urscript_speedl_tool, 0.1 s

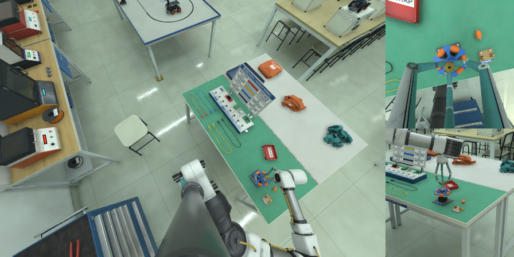R 560 1044 11, 0 100 0, -26 0 -97, 21, tips 0 -17 198, 15 8 199, -15 8 198. Base. Camera 1185, 0 93 37, 100 0 0

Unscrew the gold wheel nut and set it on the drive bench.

speedl(in_tool([0.125, -0.159, 0.000, 0.01, 0.00, 0.42]), a=5)
rq_move(246)
set_thumb([0.000, 0.000, 0.000])
set_index([0.000, 0.000, 0.000])
set_middle([0.000, 0.000, 0.000])
set_base([0.000, 0.000, 0.00])
